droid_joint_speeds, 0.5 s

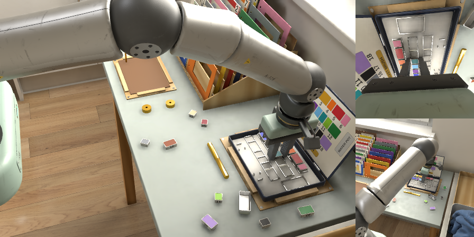R joints 26 69 29 67 -26 52 -87, 683 -87 26, 0 13 -99, -100 -1 0, 22. Torso joints 541. Base. Camera 265 -644 726, 23 71 -67, 95 -30 0

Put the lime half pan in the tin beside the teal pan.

[0.02, -0.07, 0.02, 0.06, 0.00, 0.01, -0.04, 0.80, 0.000, 0.000, 0.000, 0.000]
